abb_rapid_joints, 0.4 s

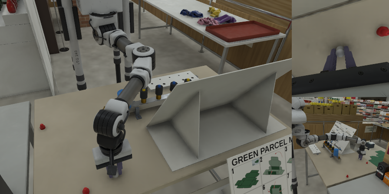R joints -17 91 94 60 88 87 137, 884 -141 866, 1 1 -100, 0 -100 -1, 21. Torso joints 622. Base. Camera 1294 -210 1482, -74 31 -60, 38 93 2
MoveAbsJ [-17.4,91.0,94.0,60.0,87.8,87.2,137.3], vmax, fine, tool0;
g_MoveTo 20.7;
Set_torso [622.2];
Set_base [0.0,0.0,0.0];

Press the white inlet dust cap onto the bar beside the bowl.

MoveAbsJ [-20.4,94.1,92.3,66.1,86.0,89.7,134.3], vmax, fine, tool0;
g_MoveTo 10.4;
Set_base [-0.2,0.1,0.0];
